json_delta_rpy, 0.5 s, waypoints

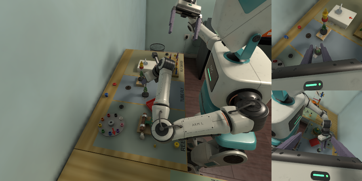R 294 -151 395, 5 78 -62, 95 16 28, 128. L 466 -70 120, 42 -42 -80, -71 -71 0, 31. Base. Camera 369 649 729, 16 -71 -69, -98 -20 -2

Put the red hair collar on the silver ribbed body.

{"right": {"position": {"x": 0.0, "y": -0.1, "z": 0.0}}, "left": {"position": {"x": 60.1, "y": -14.0, "z": 30.8}, "rotation": {"roll": -0.8, "pitch": -1.4, "yaw": 2.9}, "grip": 0.42}}
